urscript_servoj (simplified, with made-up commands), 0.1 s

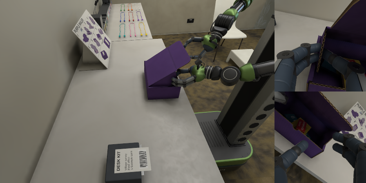R joints -42 -38 116 0 -31 63, 363 -76 162, 95 7 -32, 28 -67 68, 46, tips 0 -32 145, 12 31 147, -12 31 147. L joints -17 -22 86 126 -28 -30, 482 102 116, 97 2 -24, 4 -100 8, 0, tips 0 8 143, 12 -5 142, -12 -7 145. Torso joints 818. Base. Camera 683 651 571, -3 -73 -68, -100 8 -3
right: servoj([-0.7261, -0.6702, 2.0212, 0.0072, -0.5331, 1.1075])
right: rq_move(162)
right: set_thumb([0.000, -0.032, 0.145])
right: set_index([0.012, 0.031, 0.147])
right: set_middle([-0.012, 0.031, 0.147])
left: servoj([-0.2881, -0.3754, 1.4979, 2.2014, -0.4864, -0.5266])
left: rq_move(255)
left: set_thumb([0.000, 0.008, 0.143])
left: set_index([0.012, -0.005, 0.142])
left: set_middle([-0.012, -0.007, 0.145])
set_torso([0.818])
set_base([0.000, 0.000, 0.0000])

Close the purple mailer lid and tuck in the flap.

right: servoj([-0.8774, -0.6413, 2.0817, -0.2497, -0.7951, 1.2583])
right: set_thumb([0.000, -0.031, 0.145])
right: set_index([0.012, 0.032, 0.146])
right: set_middle([-0.012, 0.031, 0.146])
left: servoj([-0.2896, -0.3749, 1.4973, 2.1996, -0.4840, -0.5238])
left: set_thumb([0.000, -0.006, 0.135])
left: set_index([0.012, 0.013, 0.132])
left: set_middle([-0.012, 0.004, 0.139])
set_base([0.000, 0.000, 0.0002])
